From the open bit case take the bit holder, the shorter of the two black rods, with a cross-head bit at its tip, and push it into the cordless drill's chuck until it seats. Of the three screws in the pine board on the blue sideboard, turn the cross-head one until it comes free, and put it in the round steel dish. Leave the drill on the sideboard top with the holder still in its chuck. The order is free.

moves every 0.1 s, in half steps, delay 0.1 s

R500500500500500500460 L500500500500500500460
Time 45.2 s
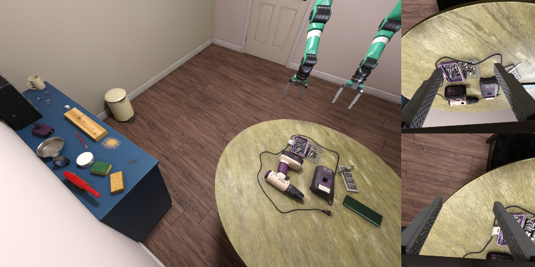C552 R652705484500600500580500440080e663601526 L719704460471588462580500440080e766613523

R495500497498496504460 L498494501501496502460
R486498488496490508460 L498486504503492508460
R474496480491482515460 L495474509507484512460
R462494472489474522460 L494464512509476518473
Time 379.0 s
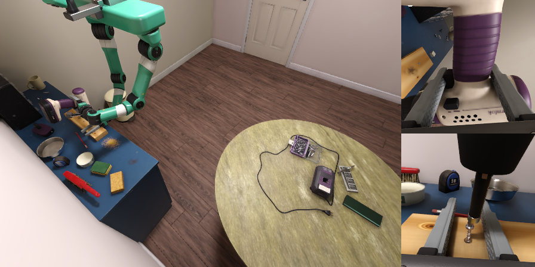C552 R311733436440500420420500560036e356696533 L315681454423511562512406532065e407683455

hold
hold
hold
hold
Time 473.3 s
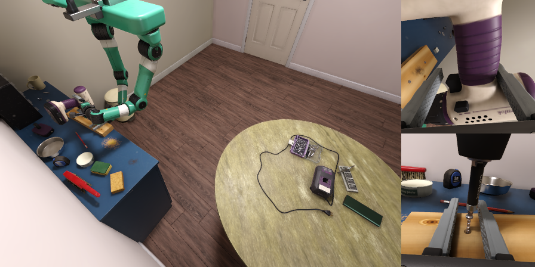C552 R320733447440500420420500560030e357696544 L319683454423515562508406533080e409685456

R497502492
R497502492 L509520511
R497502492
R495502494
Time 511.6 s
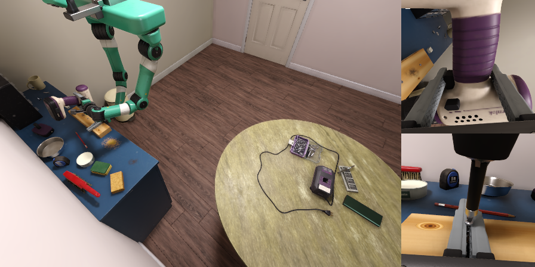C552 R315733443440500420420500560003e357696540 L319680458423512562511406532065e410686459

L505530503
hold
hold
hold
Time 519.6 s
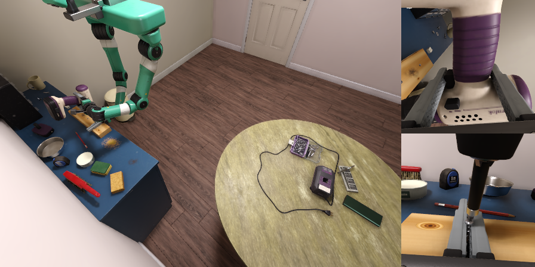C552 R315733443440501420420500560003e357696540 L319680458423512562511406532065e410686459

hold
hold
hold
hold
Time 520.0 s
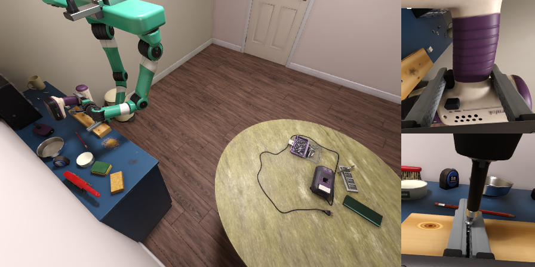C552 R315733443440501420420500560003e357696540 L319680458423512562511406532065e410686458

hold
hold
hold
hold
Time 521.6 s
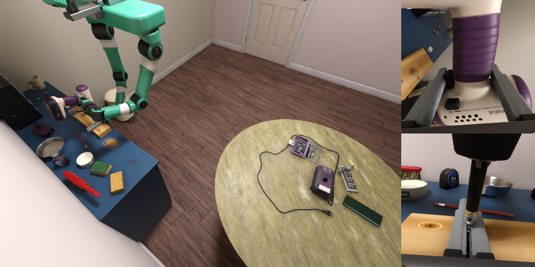C552 R315733443440501420420500560003e357696540 L319680458423511563512406531065e410686458

hold
L504530505
hold
hold
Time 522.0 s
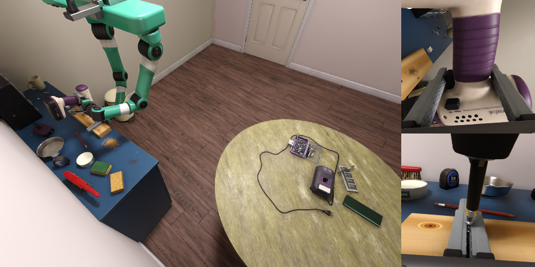C552 R315733443440501420420500561002e357696540 L319680458423512563511406531065e410686458

hold
hold
hold
hold
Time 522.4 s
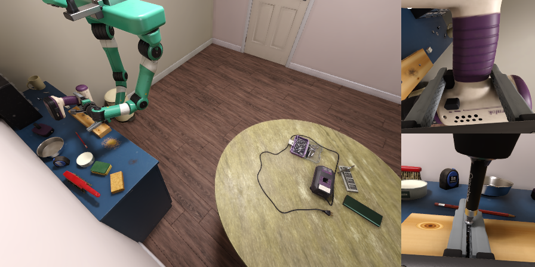C552 R315733443440501420420500560003e357696540 L319680458423512563511406531065e410686458

hold
hold
hold
hold
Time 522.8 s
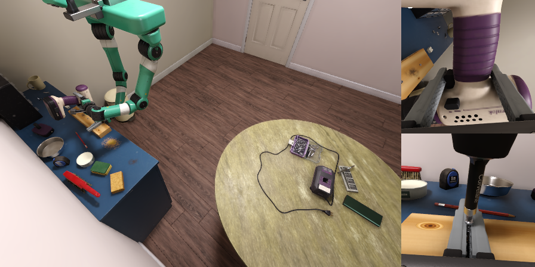C552 R315733443440501420420500561003e357696540 L319680458423512563511406531065e410686458

hold
hold
hold
hold
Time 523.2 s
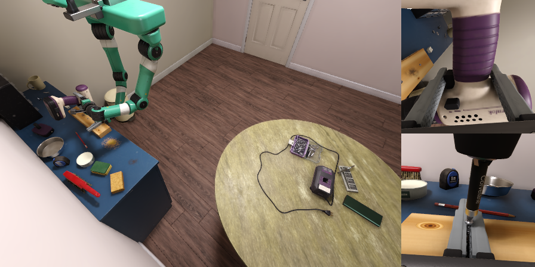C552 R315733443439501420420500561003e357696540 L319680458423512562511406532065e410686458

hold
hold
hold
hold
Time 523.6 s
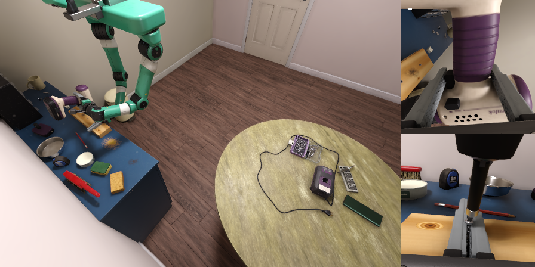C552 R315733443439501420420500561003e357696540 L319680458423512562511406532065e410686458

hold
hold
hold
hold
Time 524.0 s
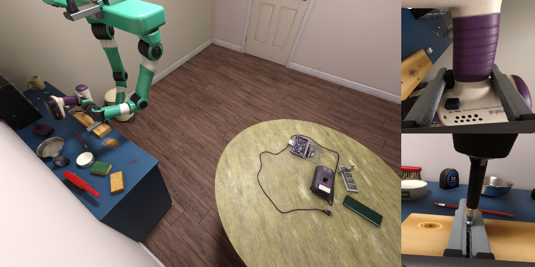C552 R315733443440501420420500560003e357696540 L319680458423512563511406532065e410686459

hold
hold
hold
hold
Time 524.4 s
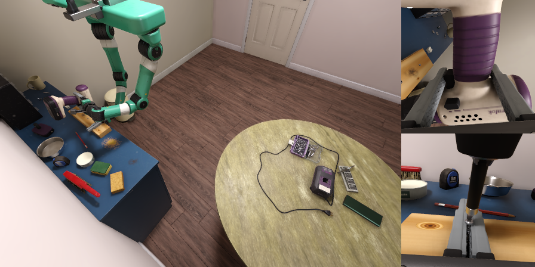C552 R315733443439501420420500561003e357696540 L319680458423512562511406532065e410686459

hold
hold
hold
hold
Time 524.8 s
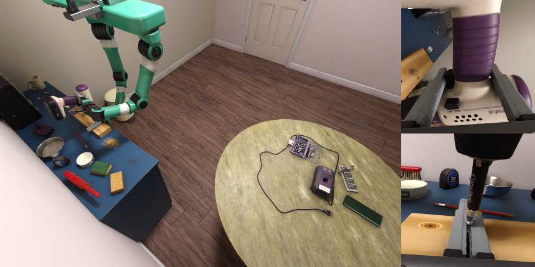C552 R315733443439501420420500561003e357696540 L319680458423512562511406532065e410686458

hold
hold
hold
hold
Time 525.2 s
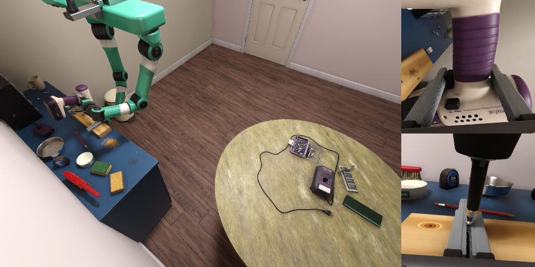C552 R315733443439501420420500561002e357696540 L319680458423511562512406532065e410686459

hold
hold
hold
hold
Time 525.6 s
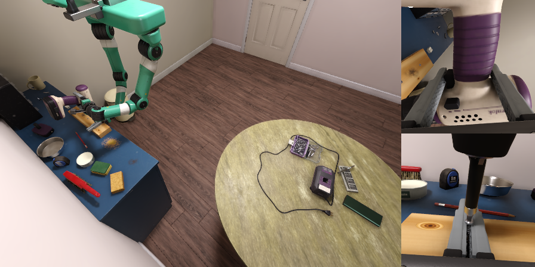C552 R315733443439501420420500561002e357696540 L319680459423512563511406531065e410686458

hold
hold
hold
hold
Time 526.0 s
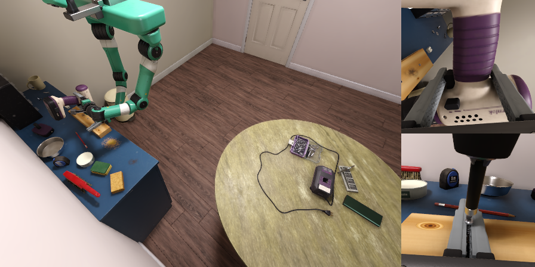C552 R315733443439501420420500561003e357696540 L319680458423512562511406532065e410686459

hold
hold
hold
hold
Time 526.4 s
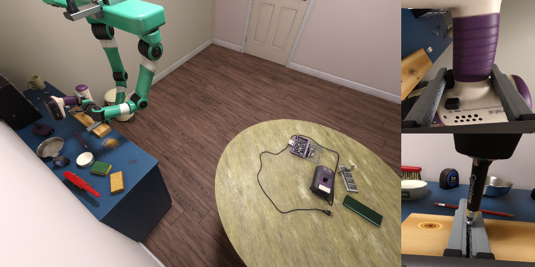C552 R315733443439501420420500561003e357696540 L319680458423511562512406531065e410686459

hold
hold
hold
hold
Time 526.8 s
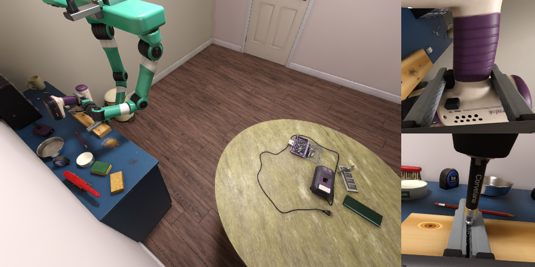C552 R315733443439501420420500561003e357696540 L319680458423512562511406531065e410686459

hold
hold
hold
hold
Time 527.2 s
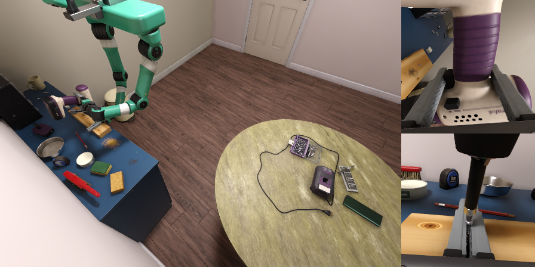C552 R315733443439501420420500561003e357696540 L319680459423512563511406531065e410686458

hold
hold
hold
hold
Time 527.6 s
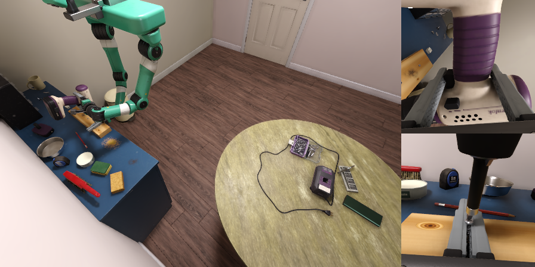C552 R315733443439501420420500561003e357696540 L319680458423511562512406531065e410686459

hold
hold
hold
hold
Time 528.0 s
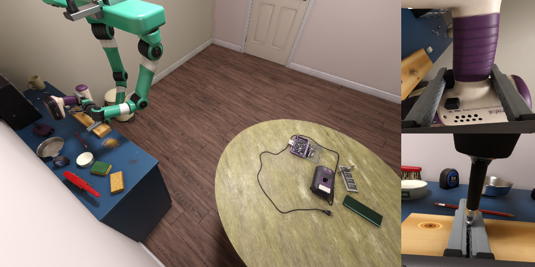C552 R315733443439501420420500561003e357696540 L319680458423512562511406532065e410686458

hold
hold
hold
hold
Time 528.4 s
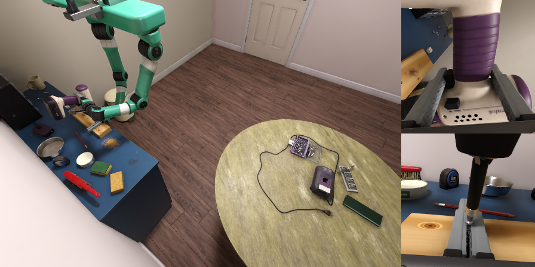C552 R315733443439501420420500561003e357696540 L319680458423512563511406532065e410686458

hold
hold
hold
hold
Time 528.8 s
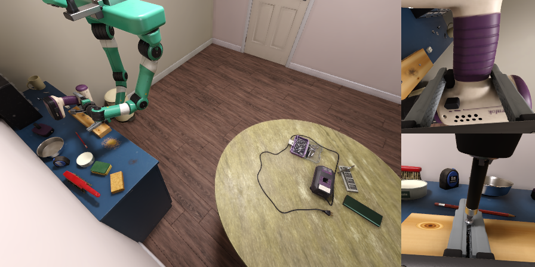C552 R315734443439501420420500561002e357696540 L319680458423512563511406531065e410686458

hold
hold
hold
hold
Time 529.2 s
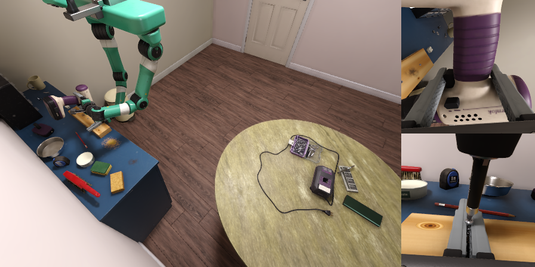C552 R315733443439501420420500561003e357696540 L319680458423512562511406532065e410686458

hold
hold
hold
hold
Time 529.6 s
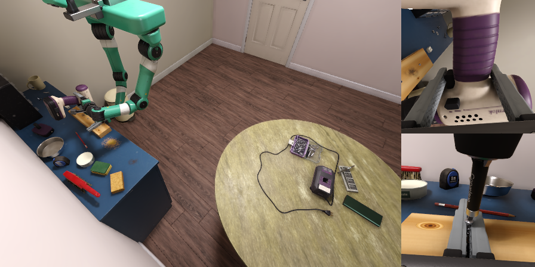C552 R315733443439501420420500561003e357696540 L319680458423511563512406532065e410686458

hold
hold
hold
hold
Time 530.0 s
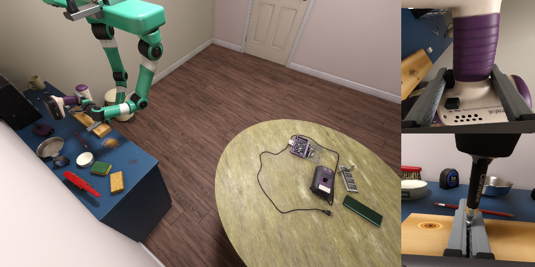C552 R315733443439501420420500561003e357696540 L319680458423512563511406532065e410686458

hold
L504530502
hold
hold
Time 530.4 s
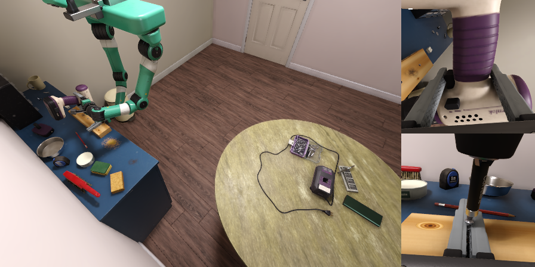C552 R315733443439501420420500561003e357696540 L319680458423511563512406531065e410686458

hold
hold
hold
hold
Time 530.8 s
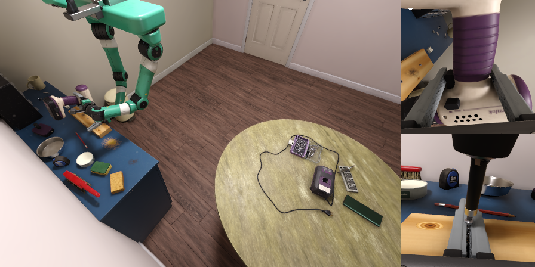C552 R315733443439501420420500561003e357696540 L319680458423511562511406531066e410686459

hold
hold
hold
hold
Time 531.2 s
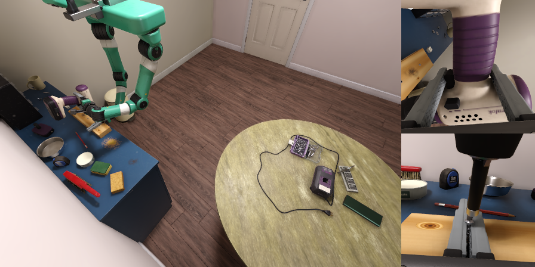C552 R315733443439501420420500561003e357696540 L319680458423512562511406532065e410686458

hold
hold
hold
hold
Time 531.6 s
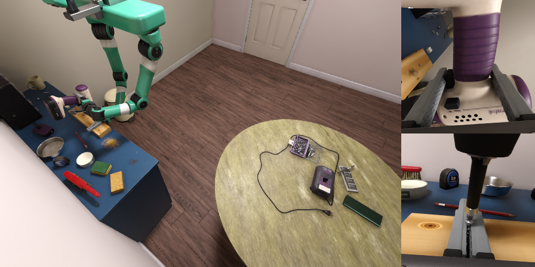C552 R315733443439501420420500561003e357696540 L319680458423512562511406531065e410686458

hold
hold
hold
hold
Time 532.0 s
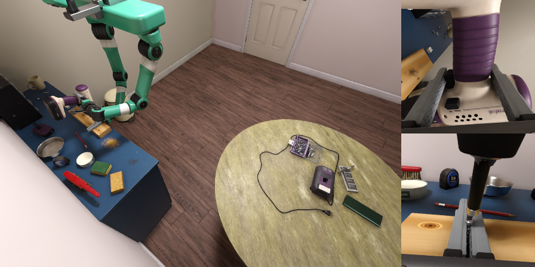C552 R315733443439501420420500561003e357696540 L319680458423512562511406532065e410686458

hold
hold
hold
hold
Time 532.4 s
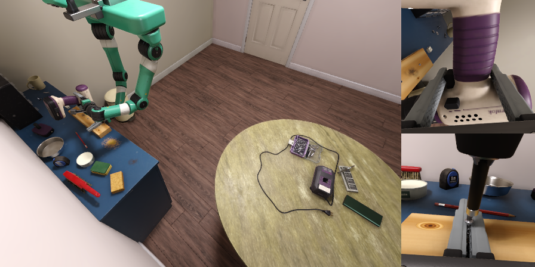C552 R315733443439501420420500561003e357696540 L319680458423512562511406532065e410686458

hold
hold
hold
hold
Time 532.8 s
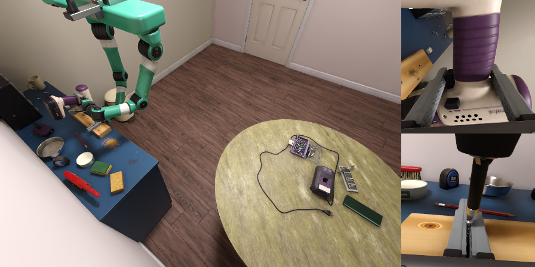C552 R315733443439501420420500561003e357696540 L319680458423512563511406531065e410686458

hold
hold
hold
hold
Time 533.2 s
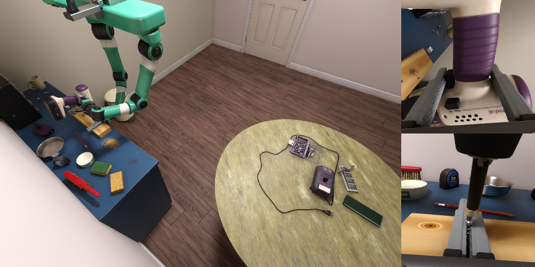C552 R315733443439501420420500561003e357696540 L319680458423512562511406532065e410686458

hold
hold
hold
hold
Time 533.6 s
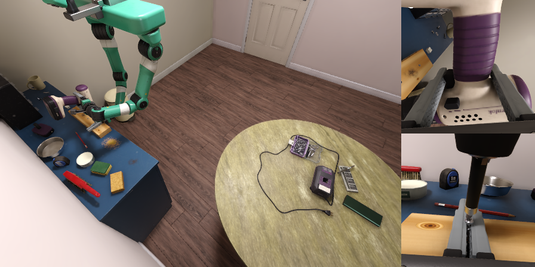C552 R315733443439501420420500561003e357696540 L319680458423511563511406531065e410686458

hold
hold
hold
hold
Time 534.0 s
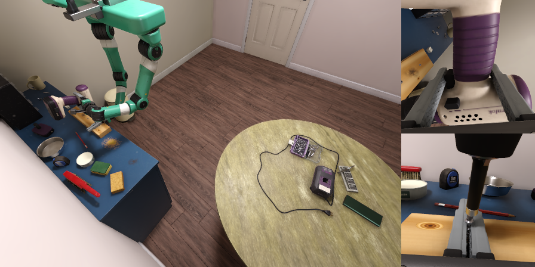C552 R315733443439501420420500561002e357696540 L319680458423512563511406532065e410686458

hold
hold
hold
hold
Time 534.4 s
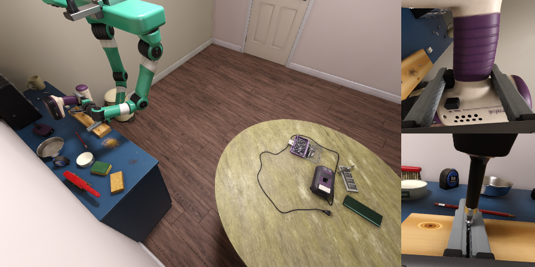C552 R315733443439501420420500561003e357696540 L319680458423512563511406531065e410686458

hold
hold
hold
L505530503
